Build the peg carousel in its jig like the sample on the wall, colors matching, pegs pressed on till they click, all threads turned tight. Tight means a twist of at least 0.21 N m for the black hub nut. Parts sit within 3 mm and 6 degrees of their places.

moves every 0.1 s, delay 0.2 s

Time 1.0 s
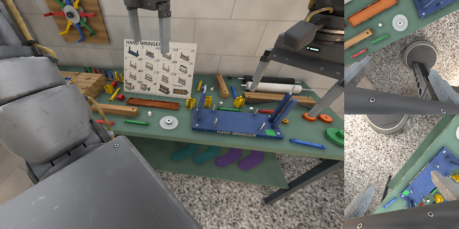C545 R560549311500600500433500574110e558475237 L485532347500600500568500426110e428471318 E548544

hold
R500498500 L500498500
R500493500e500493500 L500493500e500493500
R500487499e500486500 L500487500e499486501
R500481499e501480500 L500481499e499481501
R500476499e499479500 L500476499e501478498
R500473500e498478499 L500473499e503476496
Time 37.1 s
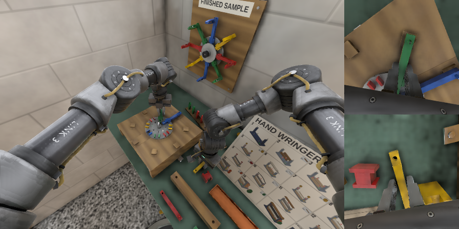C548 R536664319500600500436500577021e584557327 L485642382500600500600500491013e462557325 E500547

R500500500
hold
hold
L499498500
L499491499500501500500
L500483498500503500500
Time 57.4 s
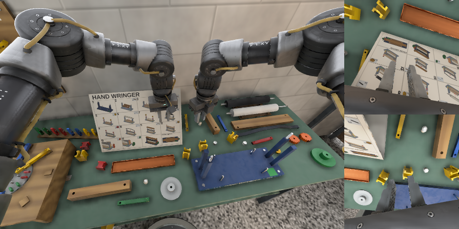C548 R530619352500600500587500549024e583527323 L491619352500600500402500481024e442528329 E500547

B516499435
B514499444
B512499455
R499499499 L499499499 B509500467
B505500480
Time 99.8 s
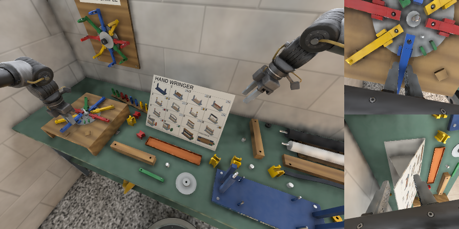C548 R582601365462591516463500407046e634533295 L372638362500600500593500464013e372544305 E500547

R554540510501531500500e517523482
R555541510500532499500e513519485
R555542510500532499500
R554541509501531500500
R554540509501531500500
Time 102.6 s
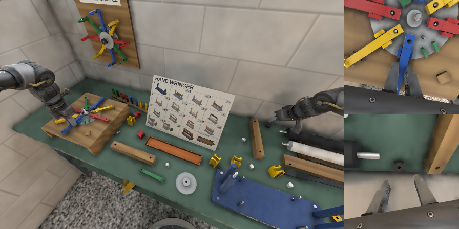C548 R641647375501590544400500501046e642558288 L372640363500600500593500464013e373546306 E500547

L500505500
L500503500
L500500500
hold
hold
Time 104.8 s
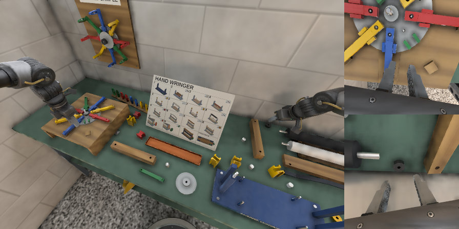C548 R642647375501590544400500501046e642558288 L383636357500600500585500448024e369541302 E500547

L553500471499525499500e505494504
L553500472499525499500e509497508
L553500472500524500500e514496512
L553501471500524500500e521498517
L553503471499525499500e524499519
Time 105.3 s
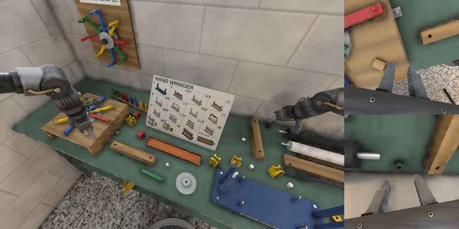C548 R641647375501590544400500501046e642559288 L411635342500600500554500416024e373538305 E500547

L553506472499525499500e529502522
L553510471499524500500e536505525
L553512472500524500500e542508526
L554514471500525500500e547512526
L553514471500525499500e554511524
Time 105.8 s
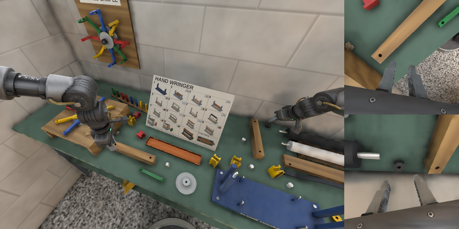C548 R642647375501590544400500501046e642558288 L439638326499600500511500401024e390540317 E500547

L551514472499524500500e556514521
L547513475499521500500e554515516
L540512478500518499500e546514511
L526507486500512499500
L514504491500507500500
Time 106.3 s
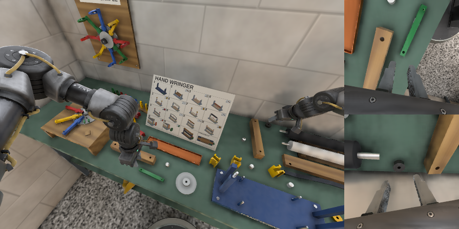C548 R641646375501590544400500501046e642558288 L466645312499600500469499405024e418546328 E500547

L505502496500503500500
hold
hold
hold
hold
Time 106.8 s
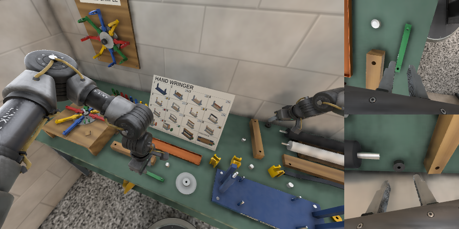C548 R641647375501590544400500501046e642558288 L472648309500600500460500409024e424548328 E500547

hold
hold
L499501500
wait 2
L501501500
L505508498
L508517497
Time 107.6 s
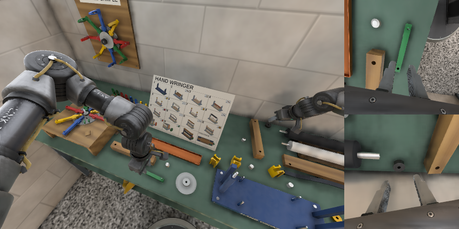C548 R641647375501590544400500501046e642558288 L472648309500600500460500408024e423549328 E500547

L508526497
L506530498
L503527499
L501522500
L500514500
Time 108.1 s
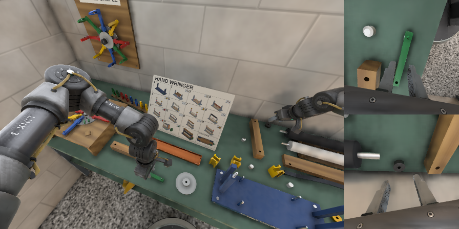C548 R641647375501590544400500501046e642558288 L475661307499600500460499408024e427561328 E500547

L499507500
hold
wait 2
L500500500500500500476
hold
hold
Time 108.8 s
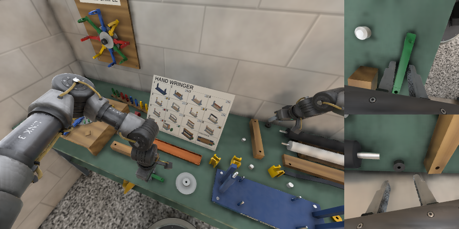C548 R641647375501590544400500501046e642558288 L475665308500600500460500408024e427564328 E500547

hold
hold
hold
L500496499
L500488499e501487502
L498476501500501500500e499477502
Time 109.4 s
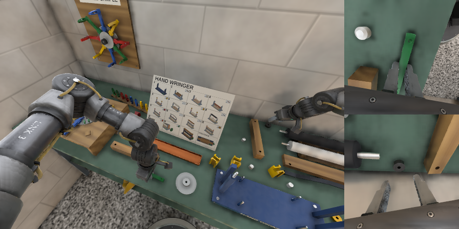C548 R641647375501590544400500501046e642558288 L475665308500600500460500408013e428564328 E500547

L494462503500502500500e491466502
L486453509500503500500e480458499
L475450516500506500500e467454494
L463455523499509500500e454456488
L453467528499511500500
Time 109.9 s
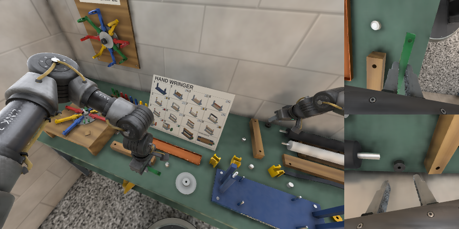C548 R641647375500590544400500501046e642558288 L469644311500600500455500411013e419545328 E500547

L449479532500512500500
L448491534500513500500
L448498534500513500500
L448501533500512500500e462497480
L448500533501513501500
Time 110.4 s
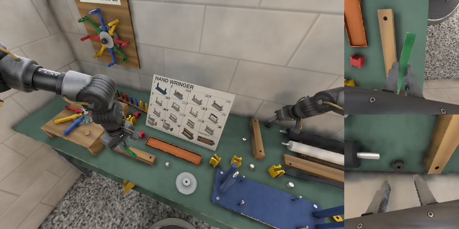C548 R642646375501590544400500501046e642558288 L444634328500600499436500423013e391535317 E500547

L449500533501513501500
L449500532501513500500
L448500533501513500500
L448500533501513501500
L448500533500513501500e492507495
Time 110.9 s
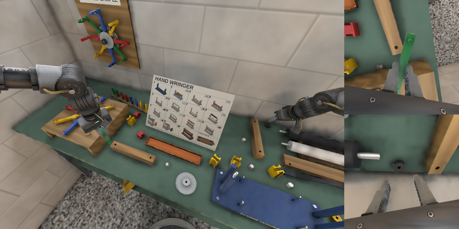C548 R642647375501590544400500501046e642558288 L416634346500600500420500440013e377536308 E500547

L452499532500512500500e494510497
L456500528500511500500e498510500
L466501522501509501500e502507503
L478502514501506501500
L490504507
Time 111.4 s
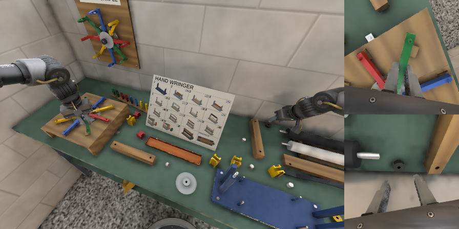C548 R642647375501590544400500501046e642558288 L391635361500600500410500457013e375540307 E500547

L497507502
L500507500
L500506500
hold
hold
